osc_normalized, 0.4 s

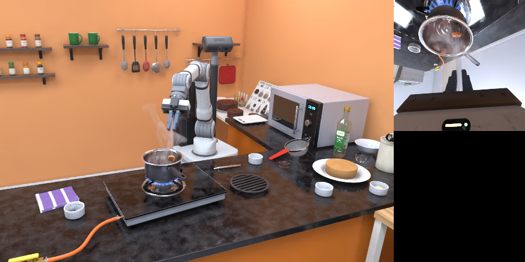R 537 -491 316, 51 -49 -71, 70 72 0, 11. Base. Camera 1650 -1088 740, -79 51 -33, 54 84 2

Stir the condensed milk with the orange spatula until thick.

[-0.284, -0.151, 0.003, 0.000, 0.000, 0.000, 1.00, 0.000, 0.000, 0.000]
